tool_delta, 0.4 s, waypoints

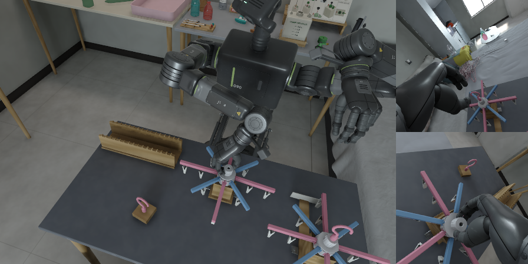R 142 710 496, 19 98 3, -96 19 -19, 24, tips 14 26 124, 24 65 125, 6 64 125, -10 43 56, -22 42 51. L 378 440 421, -7 94 -34, 0 34 94, 23, tips 15 -27 125, 24 -65 126, 7 -66 125, -10 -40 66, -22 -39 59. Base. Camera 861, 4 73 68, 100 -6 0

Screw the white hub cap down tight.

R499500501500509547485t505515496i499491498m500495498r500501500l501499501 L500500501500500500501t500500500i500500500m500500500r500500500l500500499 B500500500
